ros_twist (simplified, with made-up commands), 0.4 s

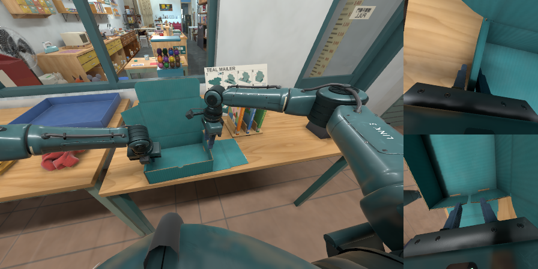R 513 -127 87, 1 8 -100, 100 6 1, 42. L 516 133 27, 36 10 -93, 3 -100 -9, 20. Base. Head -11 41. Camera 109 -17 492, 74 -15 -66, -20 -98 0

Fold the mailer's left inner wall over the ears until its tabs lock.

right_twist: {linear: {x: 0.000, y: 0.000, z: 0.000}, angular: {x: 0.00, y: 0.00, z: 0.00}}
right_gripper: {position: 0.043}
left_twist: {linear: {x: 0.001, y: -0.002, z: -0.041}, angular: {x: 0.00, y: 0.00, z: 0.00}}
left_gripper: {position: 0.020}
cmd_vel: {linear: {x: 0.000, y: 0.000}, angular: {z: 0.002}}
head: {pan: 0.00, tilt: 0.00}
